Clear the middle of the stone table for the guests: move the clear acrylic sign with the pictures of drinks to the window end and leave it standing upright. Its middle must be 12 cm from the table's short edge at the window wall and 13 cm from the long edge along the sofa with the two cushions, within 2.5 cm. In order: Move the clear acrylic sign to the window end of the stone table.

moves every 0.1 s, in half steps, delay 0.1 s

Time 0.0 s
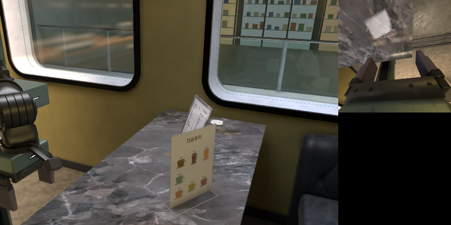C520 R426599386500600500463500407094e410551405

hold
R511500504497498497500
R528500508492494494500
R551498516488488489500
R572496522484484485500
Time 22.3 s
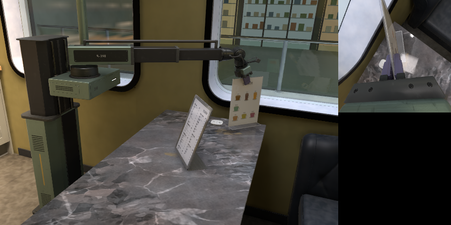C520 R616611674539590516538500407005e572567662

R499526498e497528500
hold
R500500500500500500500
hold
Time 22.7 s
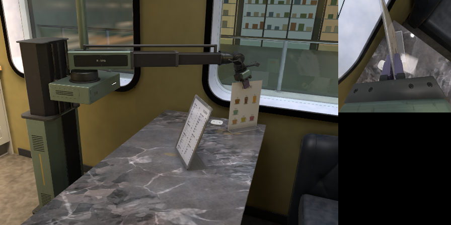C520 R616614674540590516538500407005e572570662

hold
hold
R500502500500500500523
hold
hold
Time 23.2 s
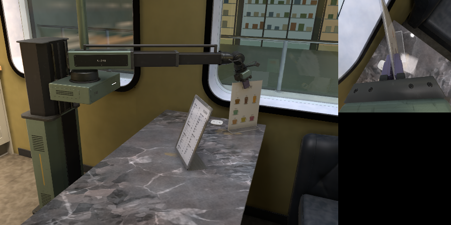C520 R616614674540590516538500407005e572571662

hold
hold
hold
R492500497500500500540
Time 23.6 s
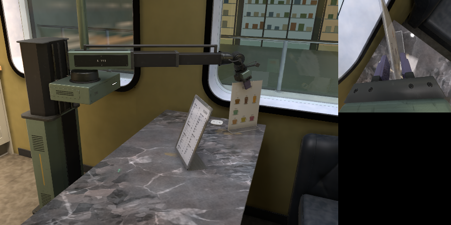C520 R615615673540590516538500407035e571571662

R475500490500500500540
R456500483500500500540
R436500476498500501537
R423502469
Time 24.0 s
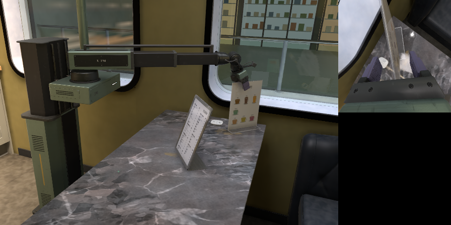C520 R604615669539591516538500407072e562571659

R413500464
R409502463500500503500
R408502464
R413502467
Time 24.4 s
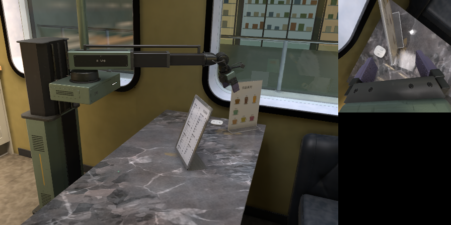C520 R587615662539591516538500407094e543571651

R424502471
R441502477500500503500
R457502484
R475500490
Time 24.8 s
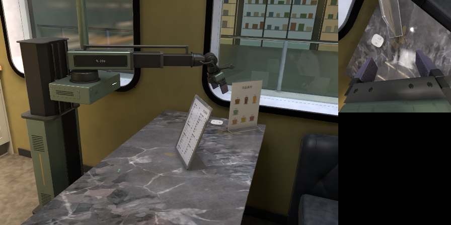C520 R572615656538591516538500407094e529571647

hold
hold
R500500500
hold
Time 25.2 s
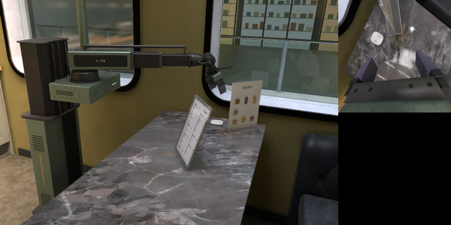C520 R572615656538591516538500407094e528571646

hold
hold
hold
hold
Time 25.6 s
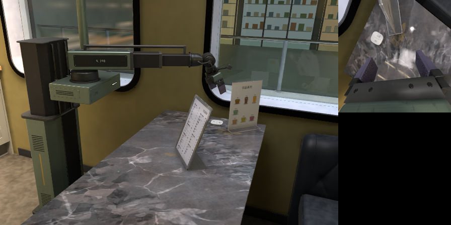C520 R572615656538591516538500407094e528571646

hold
hold
hold
hold
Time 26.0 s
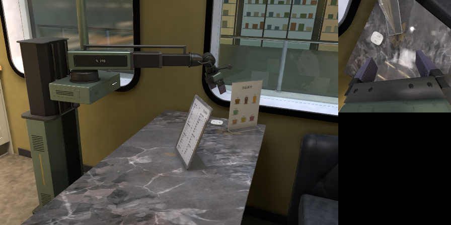C520 R572615656538591516538500407094e528571646

done
